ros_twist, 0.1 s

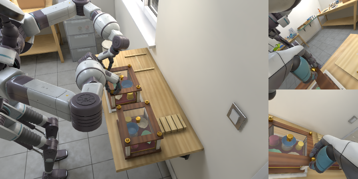R 584 -116 166, 0 0 -100, 92 -39 0, 15, tips 21 38 153, 34 72 154, 9 74 154. L 581 114 168, 0 -1 -100, 95 -31 0, 15, tips 21 -39 153, 33 -74 154, 9 -75 154. Base. Camera 474 -1040 1067, 19 69 -70, 97 -25 1

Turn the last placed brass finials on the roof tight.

right_twist: {linear: {x: 0.003, y: -0.004, z: 0.012}, angular: {x: 0.02, y: -0.01, z: 0.92}}
right_gripper: {position: 0.016}
right_thumb: {thumb_x: 0.000, thumb_y: 0.000, thumb_z: 0.000}
right_index: {index_x: 0.000, index_y: 0.010, index_z: 0.000}
right_middle: {middle_x: 0.000, middle_y: 0.010, middle_z: 0.000}
left_twist: {linear: {x: 0.000, y: -0.002, z: 0.007}, angular: {x: -0.02, y: 0.05, z: 0.98}}
left_gripper: {position: 0.016}
left_thumb: {thumb_x: 0.000, thumb_y: 0.011, thumb_z: 0.000}
left_index: {index_x: 0.000, index_y: -0.010, index_z: 0.000}
left_middle: {middle_x: 0.000, middle_y: -0.010, middle_z: 0.000}
cmd_vel: {linear: {x: 0.000, y: 0.000}, angular: {z: 0.00}}
